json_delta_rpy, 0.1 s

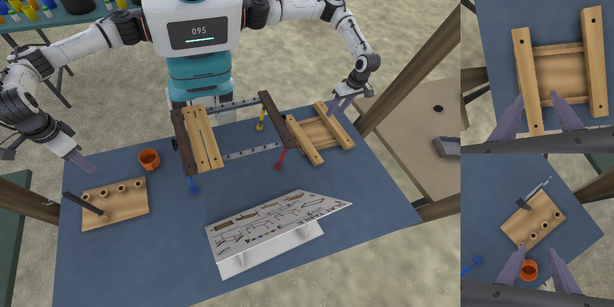R 474 -433 253, -1 0 -100, -74 -68 1, 46. L 365 557 108, 0 0 -100, 9 -100 0, 56. Base. Camera 880 -90 854, -48 15 -86, 25 97 3

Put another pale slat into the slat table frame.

{"left": {"position": {"x": -0.4, "y": 4.1, "z": -2.2}}}
